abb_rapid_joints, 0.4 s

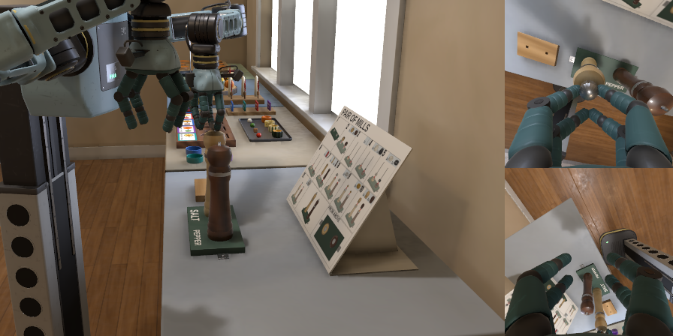R joints 117 95 -90 130 -74 112 51, 314 -361 342, 0 0 -100, -98 21 0, 48, tips 18 -32 131, 19 32 131, -19 32 131, -19 -32 131. L joints 97 22 -90 118 -83 89 38, 328 4 250, 0 0 -100, 52 -85 0, 18, tips 19 17 130, 19 -17 131, -19 -6 127, -19 6 127. Torso joints 752. Base. Camera 572 -1211 542, -10 95 -31, 99 11 1
T_ROB_R: MoveAbsJ [116.6,94.8,-89.6,129.9,-73.6,111.6,50.6], vmax, fine, tool0;
T_ROB_R: g_MoveTo 48.1;
T_ROB_R: Set_thumb [18.3,-31.8,131.0];
T_ROB_R: Set_index [18.6,32.5,131.4];
T_ROB_R: Set_middle [-18.6,32.3,131.4];
T_ROB_R: Set_ring [-18.6,-32.3,131.3];
T_ROB_L: MoveAbsJ [96.8,21.6,-90.0,118.3,-83.3,89.3,37.9], vmax, fine, tool0;
T_ROB_L: g_MoveTo 18.0;
T_ROB_L: Set_thumb [19.4,17.0,130.3];
T_ROB_L: Set_index [18.6,-17.2,130.5];
T_ROB_L: Set_middle [-18.6,-5.9,126.8];
T_ROB_L: Set_ring [-18.6,6.1,126.8];
Set_torso [752.1];
Set_base [0.0,0.0,0.0];

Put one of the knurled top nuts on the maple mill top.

T_ROB_R: g_MoveTo 48.0;
T_ROB_R: Set_thumb [18.2,-31.8,131.1];
T_ROB_R: Set_index [18.6,32.4,131.4];
T_ROB_R: Set_middle [-18.6,32.2,131.5];
T_ROB_R: Set_ring [-18.6,-32.2,131.3];
T_ROB_L: MoveAbsJ [95.2,25.7,-88.7,121.4,-84.4,90.7,-23.8], vmax, fine, tool0;
T_ROB_L: g_MoveTo 3.0;
T_ROB_L: Set_thumb [19.2,5.4,126.4];
T_ROB_L: Set_index [17.6,1.8,122.5];
T_ROB_L: Set_middle [-18.6,0.8,123.3];
T_ROB_L: Set_ring [-18.6,-0.8,123.3];
Set_base [0.0,-0.1,0.0];
